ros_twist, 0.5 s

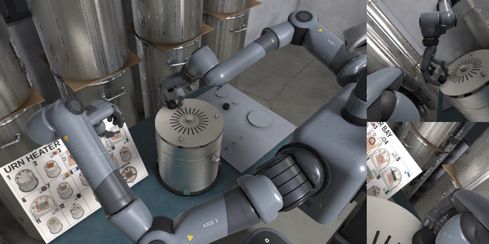R 573 109 284, -1 0 -100, 91 41 -1, 33, tips 16 21 123, 26 71 124, 6 70 124, -13 42 59. L 523 367 373, 10 -33 -94, -26 90 -35, 20, tips 17 -29 123, 25 -65 125, 6 -65 124, -14 -66 121. Base. Camera -51 625 991, 52 -48 -70, -67 -74 0

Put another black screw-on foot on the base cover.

right_twist: {linear: {x: -0.024, y: -0.080, z: 0.069}, angular: {x: 0.00, y: 0.00, z: -0.02}}
right_gripper: {position: 0.040}
right_thumb: {thumb_x: 0.002, thumb_y: -0.005, thumb_z: 0.002}
right_index: {index_x: 0.001, index_y: 0.006, index_z: 0.002}
right_middle: {middle_x: 0.000, middle_y: 0.008, middle_z: 0.001}
right_ring: {ring_x: 0.000, ring_y: -0.002, ring_z: 0.008}
left_twist: {linear: {x: 0.000, y: 0.000, z: 0.000}, angular: {x: 0.00, y: 0.00, z: 0.00}}
left_gripper: {position: 0.020}
left_thumb: {thumb_x: 0.000, thumb_y: 0.000, thumb_z: 0.000}
left_index: {index_x: 0.000, index_y: 0.000, index_z: 0.000}
left_middle: {middle_x: 0.000, middle_y: 0.000, middle_z: 0.000}
left_ring: {ring_x: 0.000, ring_y: 0.000, ring_z: 0.000}
cmd_vel: {linear: {x: 0.000, y: 0.000}, angular: {z: 0.000}}
